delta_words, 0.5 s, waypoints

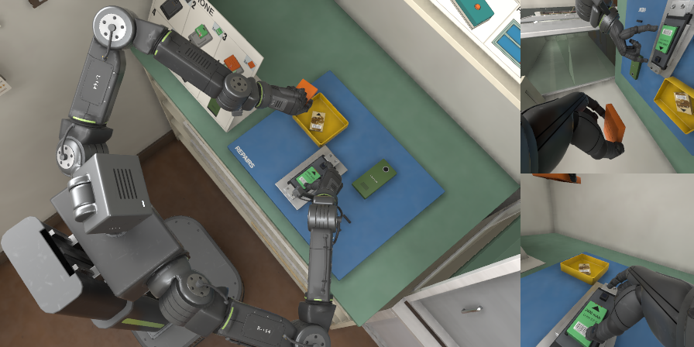R 132 1371 439, -32 84 44, 69 -11 71, 47, tips 13 -1 104, 12 80 106, 6 37 62, -8 34 56, -18 33 50. L 81 1194 591, 53 56 64, -77 -1 64, 28, tips 13 -12 105, 13 -67 105, 6 -38 53, -9 -36 47, -18 -35 43. Base. Camera 1448, -2 95 31, 100 2 0

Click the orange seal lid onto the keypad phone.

R right 37 up 2 away 1 tipnear 2 ccw 15 tipright 19 open 2t500498500i500501500m500500500r500500500l500500500 L right 19 down 40 near 114 tipnear 9 cw 11 tipleft 7 close 15t501480497i502519497m500500500r500501500l500500500 B500500500
